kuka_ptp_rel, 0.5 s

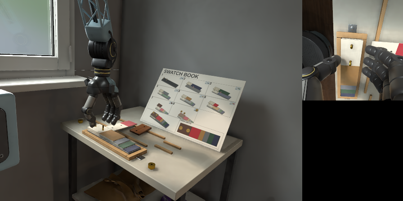R joints -25 45 -4 108 5 27 25, 649 232 867, 0 0 -100, 99 -14 0, 52, tips 0 -39 175, 30 37 178, 0 37 178, -30 37 178. Torso joints 569. Camera 70 -338 1158, 83 50 -24, 53 -84 9

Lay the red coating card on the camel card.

PTP_REL {A1 5.15, A2 -0.47, A3 5.38, A4 -3.63, A5 -7.18, A6 3.94, A7 -16.61}
